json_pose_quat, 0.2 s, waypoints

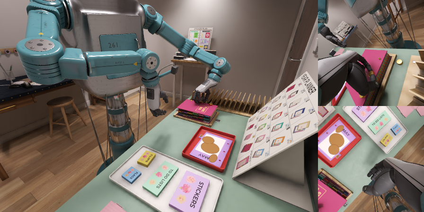R 389 3 131, -15 77 -62, 12 -61 -79, 30, tips 15 24 125, 21 70 126, 4 69 126. L 409 280 52, 0 0 -100, 33 94 0, 5, tips 19 -32 106, 19 -60 107, 7 -45 63. Base. Camera 794 -447 427, -63 65 -44, 72 69 -2
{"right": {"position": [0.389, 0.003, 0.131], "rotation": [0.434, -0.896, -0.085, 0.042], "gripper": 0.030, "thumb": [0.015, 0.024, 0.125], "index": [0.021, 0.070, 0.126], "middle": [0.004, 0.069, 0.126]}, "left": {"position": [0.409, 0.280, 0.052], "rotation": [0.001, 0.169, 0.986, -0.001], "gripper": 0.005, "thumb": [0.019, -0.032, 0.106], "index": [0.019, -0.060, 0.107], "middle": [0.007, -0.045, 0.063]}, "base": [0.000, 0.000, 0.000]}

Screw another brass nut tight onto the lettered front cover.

{"right": {"rotation": [0.435, -0.896, -0.085, 0.042], "index": [0.021, 0.069, 0.126], "middle": [0.004, 0.070, 0.126]}, "left": {"position": [0.409, 0.278, 0.051], "rotation": [0.001, 0.407, 0.914, -0.002], "gripper": 0.000, "thumb": [0.018, -0.039, 0.103], "index": [0.020, -0.051, 0.103]}}
